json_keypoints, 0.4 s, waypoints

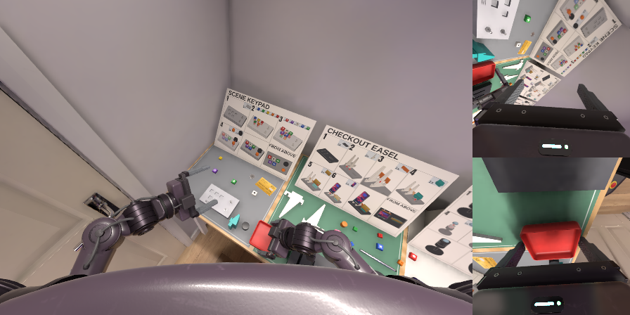R 285 -120 21, 21 37 -91, -87 49 0, 110. L 392 86 242, 60 -73 -33, 64 18 75, 110. Base. Head 0 54. Camera 125 0 769, 58 0 -81, 0 -100 0
{"right": {"points": [259.5, -164.1, 129.8, 341.2, -151.9, 21.2, 228.0, -88.0, 21.0]}, "left": {"points": [320.6, 173.8, 282.0, 433.4, 97.7, 291.0, 350.5, 74.2, 193.7]}, "base": [0.0, 0.0, 0.000], "head": [0.002, 0.948]}

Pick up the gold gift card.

{"right": {"points": [259.4, -165.2, 129.3, 323.5, -143.3, 20.5, 245.3, -98.7, 20.7]}, "left": {"points": [320.6, 173.5, 282.0, 433.5, 97.4, 291.0, 350.6, 73.9, 193.7]}, "base": [-0.1, 0.0, 0.000]}
